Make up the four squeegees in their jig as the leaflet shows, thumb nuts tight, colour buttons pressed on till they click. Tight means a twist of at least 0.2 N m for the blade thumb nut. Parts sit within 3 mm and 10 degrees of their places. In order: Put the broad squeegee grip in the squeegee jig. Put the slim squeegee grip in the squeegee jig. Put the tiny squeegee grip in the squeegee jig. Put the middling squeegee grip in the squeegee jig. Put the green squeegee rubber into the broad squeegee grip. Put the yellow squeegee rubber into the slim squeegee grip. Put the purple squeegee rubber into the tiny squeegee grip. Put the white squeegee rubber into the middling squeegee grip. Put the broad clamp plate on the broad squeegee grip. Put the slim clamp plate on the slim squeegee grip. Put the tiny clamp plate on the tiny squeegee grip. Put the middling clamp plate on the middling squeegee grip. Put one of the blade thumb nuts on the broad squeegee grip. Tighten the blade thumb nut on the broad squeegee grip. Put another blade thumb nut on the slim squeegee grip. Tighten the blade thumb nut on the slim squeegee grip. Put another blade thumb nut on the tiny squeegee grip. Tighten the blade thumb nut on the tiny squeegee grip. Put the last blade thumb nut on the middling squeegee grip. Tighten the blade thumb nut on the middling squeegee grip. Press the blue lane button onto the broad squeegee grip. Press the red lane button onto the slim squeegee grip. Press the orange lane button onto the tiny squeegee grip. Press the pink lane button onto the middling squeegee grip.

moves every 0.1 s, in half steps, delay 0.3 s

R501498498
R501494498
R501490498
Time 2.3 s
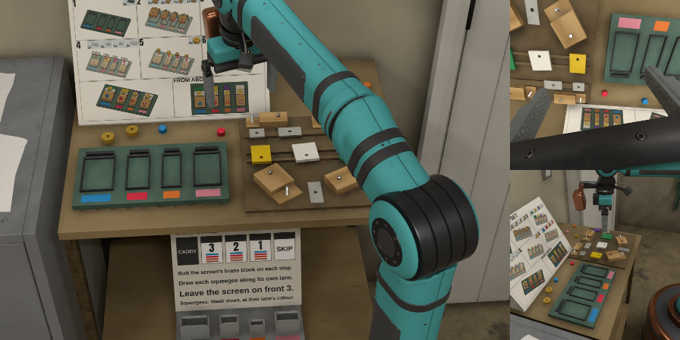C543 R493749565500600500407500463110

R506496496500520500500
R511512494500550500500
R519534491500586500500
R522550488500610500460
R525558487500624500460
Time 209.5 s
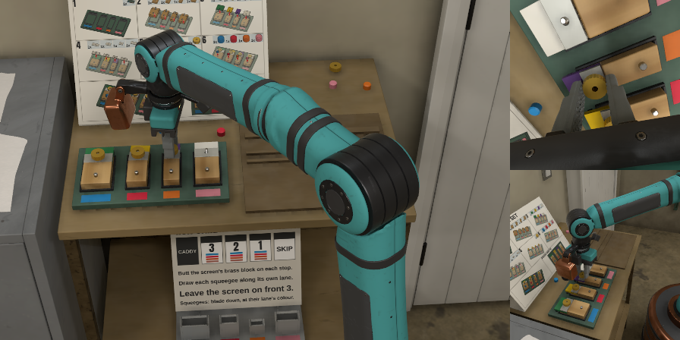C543 R456792573500600500490500401026

R503500499500634500500
R503500499500634500500
R503502499501634498500
R503502499501634498500
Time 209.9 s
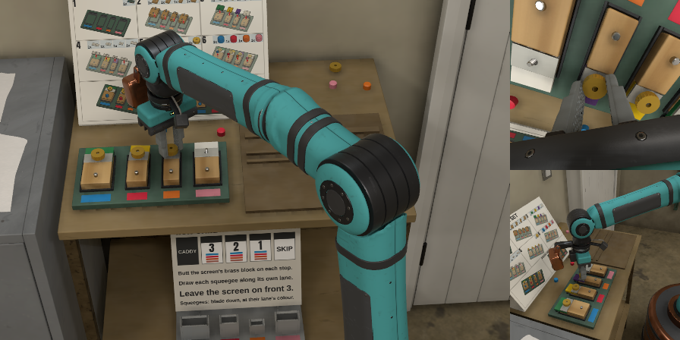C543 R456792573500600500421500439026

R503502499500634500500
R503502499500634500500
R503502499500634500500
R503502499498634499500
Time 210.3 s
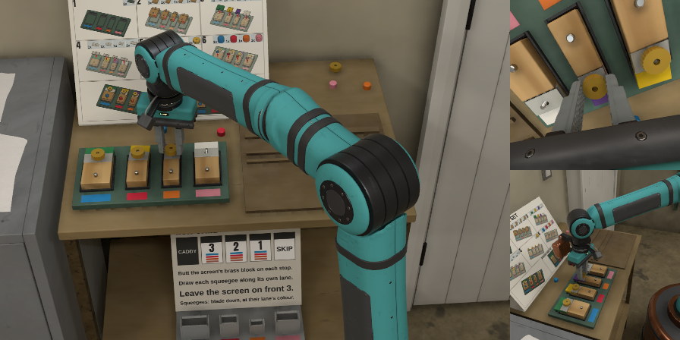C543 R456792573500600500403500525026

R503502499500634500500
R503502499500634500500
R503502499500632500500
R503502499500618500500
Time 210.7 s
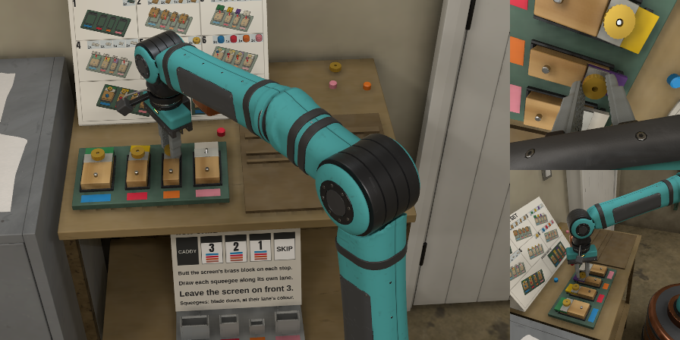C543 R456792573500600500451500587026

R503502499500596500500
R503500499500558500500
R503500499500528500500
hold
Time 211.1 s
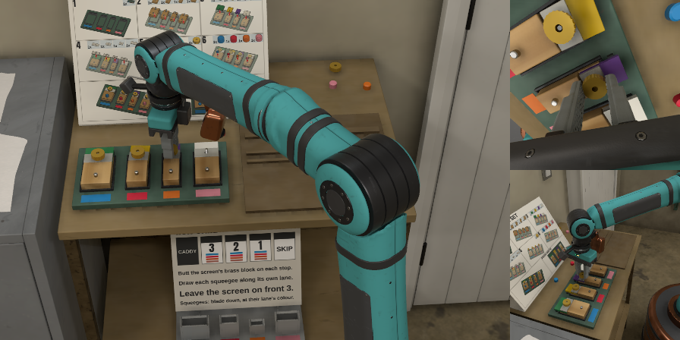C543 R456792573500600500527500596026

hold
hold
R503502499500500500515
R503502499500500500508
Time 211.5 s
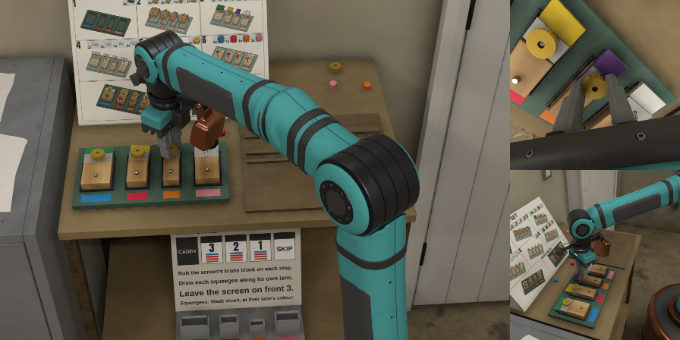C543 R456792573500600500551500586026

hold
hold
R503496499500476500500
R503496499500434500500
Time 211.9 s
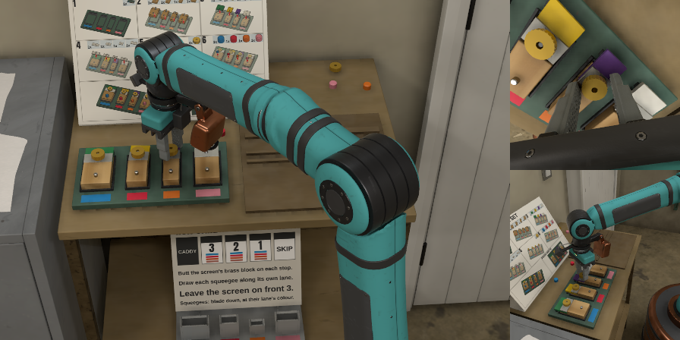C543 R456792573500600500551500586034

R503496499500394500500
R501496498500374500500
R501496498500368500500
R501498498500368500500
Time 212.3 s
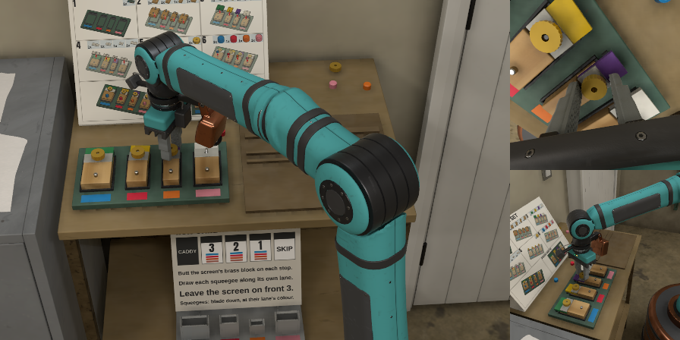C543 R456792573500600500531500595034

R503498499500368500500
R503498499500368500500
R503496499500368500500
R503496499500368500500
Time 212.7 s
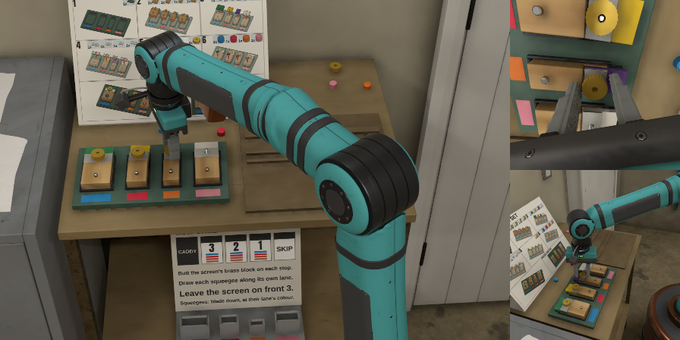C543 R456792573500600500454500589034

R501496498502368501500
R501498498501368503500
R501498498499368502500
R503498499500370500500
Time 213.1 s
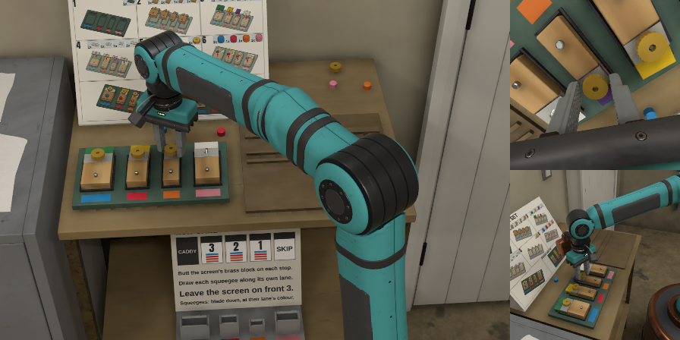C543 R456792573501600500404501528034

R503498499500370500500
R503496499500368500500
R503496499500368500500
R503496499500368500500
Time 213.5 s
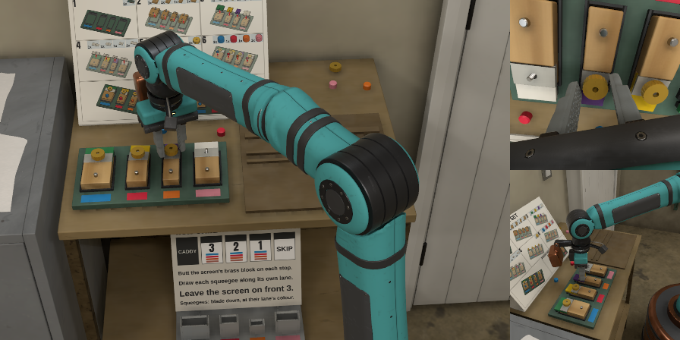C543 R456792573500600500409500459034

R503498499499368502500
R503498499500368500500
R503498499500368500500
R501498498500370500500
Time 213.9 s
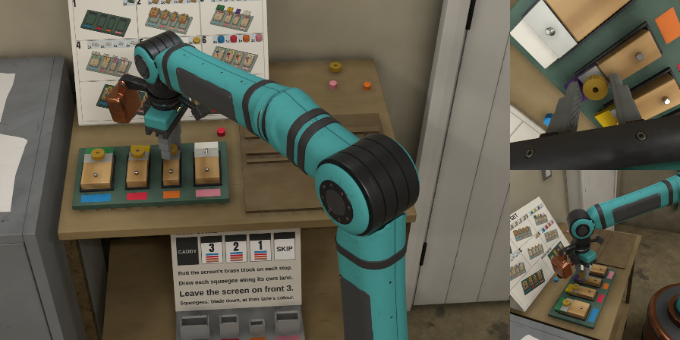C543 R456792573500600500475501403034

R501496498498370499500
R501496498498368499500
R503496499500374500500
R503498499500390500500
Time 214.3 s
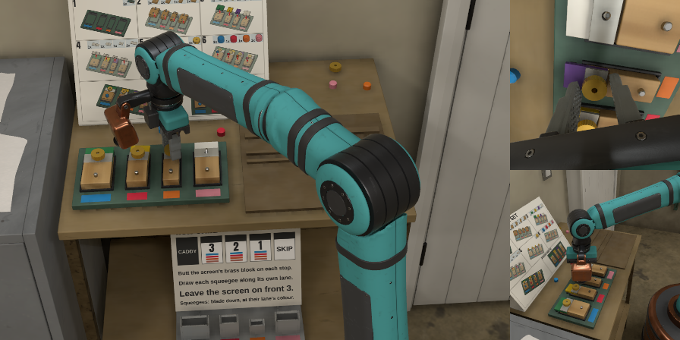C543 R456792573500600501544501410034

R503498499500418500500
R501498498500452500500
hold
hold
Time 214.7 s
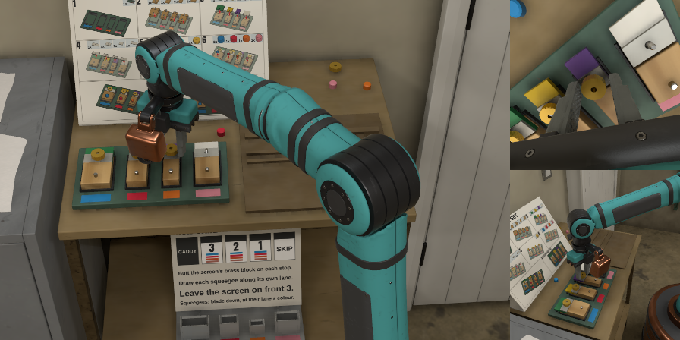C543 R456792573500600500594500465034

hold
R502498501500502500466
hold
hold
R503498499
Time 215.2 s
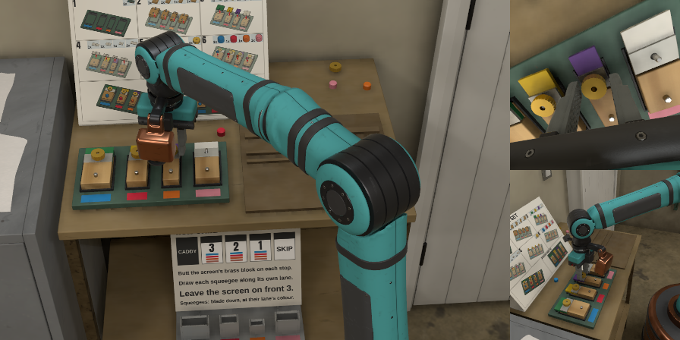C543 R456792573500600500599500486034

R503498499500502500500
R503498499500536500500
R503498499500580500500
R503498499500616500500
R503500499500628500500
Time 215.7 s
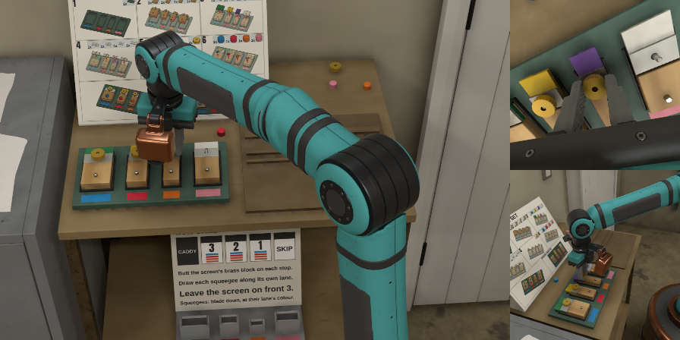C543 R456792573500600500599500485024

R503500499500632500500
R503500499500632500500
R503500499502632501500
R503500499502632501500
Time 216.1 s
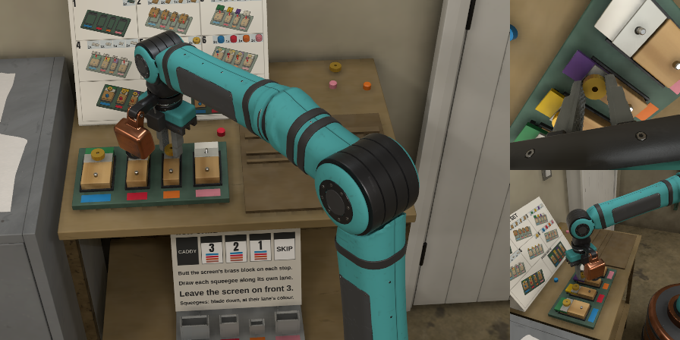C543 R456792573500600500581500442024

R503500499502632501500
R503500499500634500500
R503500499501632498500
R503500499501632498500
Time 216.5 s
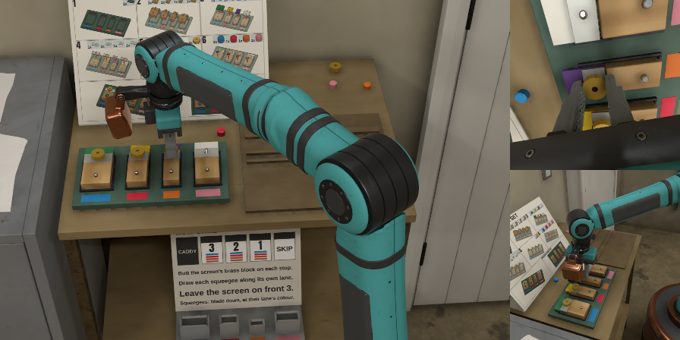C543 R456792573500600500505500400024

R503500497503632499500
R503500497502634501500
R503500497501634498500
R503500499501632498500
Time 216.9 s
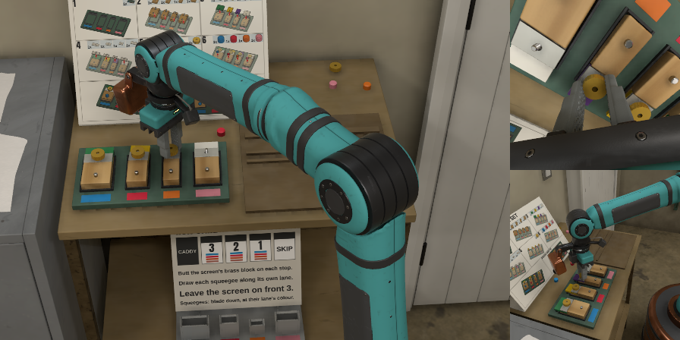C543 R456792573500600499432500427024

R503500499501632498500
R503500499500632500500
R503500499500632500500
R503500499500632500500
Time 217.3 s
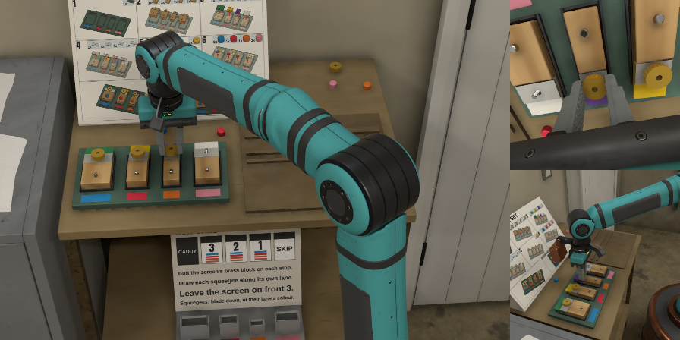C543 R456792573500600500400500499024

R503500499500632500500
R503500499498632499500
R503500499498632499500
R503500499498632499500
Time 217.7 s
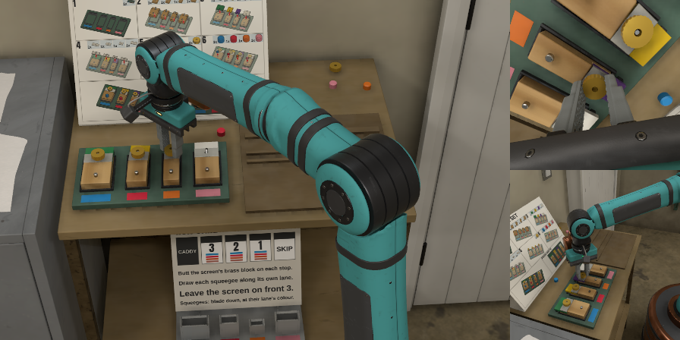C543 R456792573499600500430499571024

R503500499500622500500
R503500499500606500500
R503500499500574500500
hold
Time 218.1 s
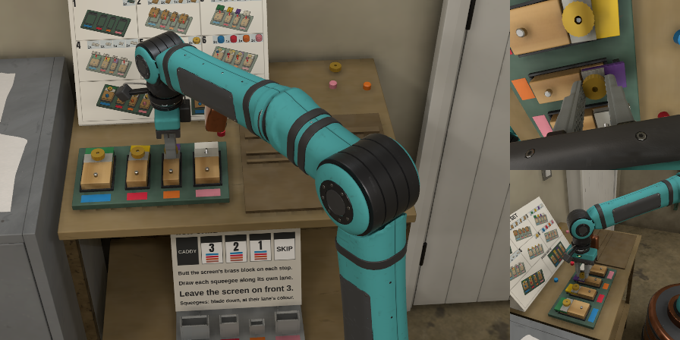C543 R456792573500600500502500600024

hold
R503500499500502500500
hold
R503500499500500500515
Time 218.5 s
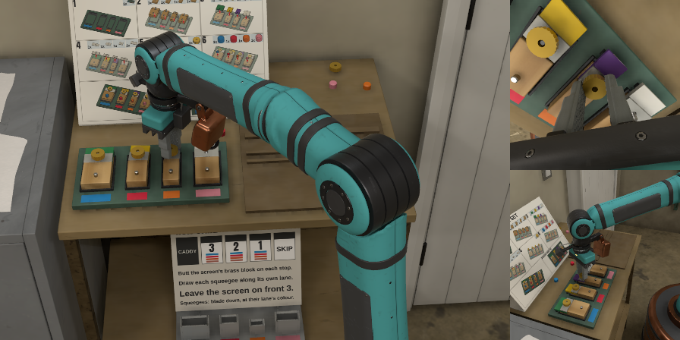C543 R456792573500600500551500586024

R503500499500500500510
hold
R503496499500470500500
R503496499500426500500
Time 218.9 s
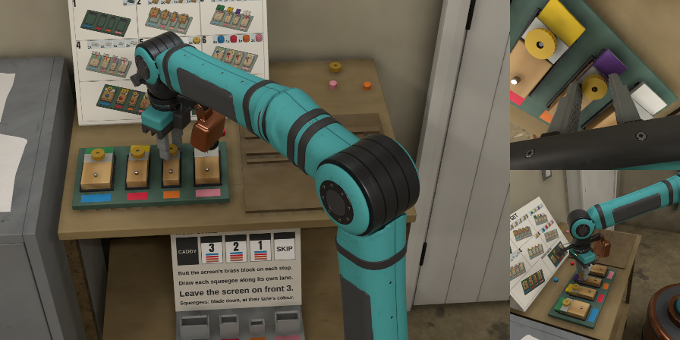C543 R456792573500600500551500586039

R503496499500386500500
R501498498500368500500
R501498498500364500500
R501498498500362500500
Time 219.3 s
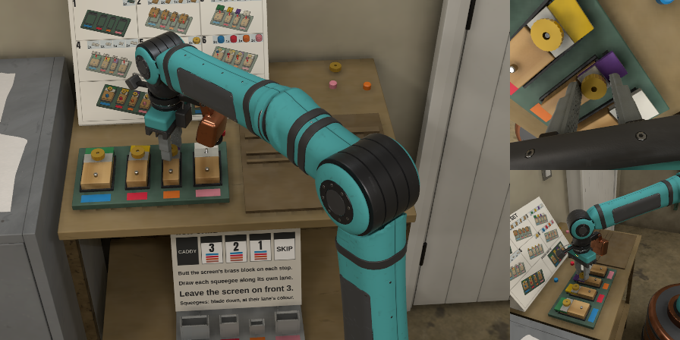C543 R456792573500600500528500596034

R503496499502362501500
R503496499502362501500
R503496499502364501500
R501498498500364500500
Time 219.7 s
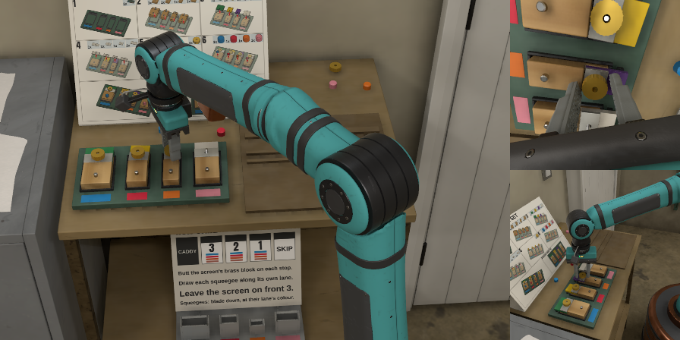C543 R456792573500600500449501586034

R501498498500364500500
R501498498500364500500
R503496499500364500500
R503496499500364500500
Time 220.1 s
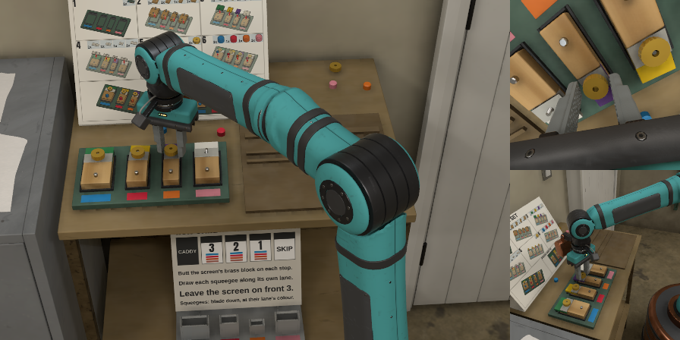C543 R456792573500600500405500530034

R503496499499364502500
R503498499499364502500
R503498499499362502500
R503498499500362500500
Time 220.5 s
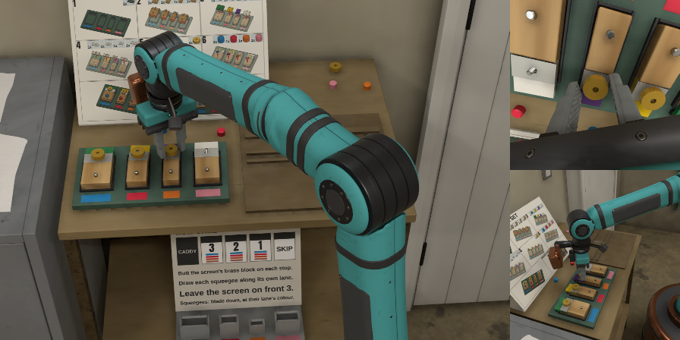C543 R456792573501600500419501441034

R501496498500364500500
R501496498500364500500
R502496501500364500500
R502498501500362500500
